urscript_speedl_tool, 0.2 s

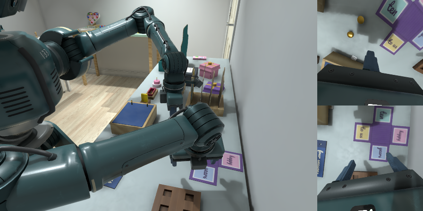R 87 395 376, 7 89 45, 100 -7 -1, 91. L 44 399 574, 0 100 0, 4 0 -100, 0. Base. Camera 470, -1 51 86, 100 2 0

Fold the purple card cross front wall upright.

speedl(in_tool([-0.041, 0.069, 0.090, -0.18, 0.20, 0.67]), a=5) # right
rq_move(44) # right
speedl(in_tool([-0.020, 0.103, 0.082, 0.01, -0.01, -0.16]), a=5) # left
rq_move(255) # left
set_base([0.000, 0.000, 0.00])
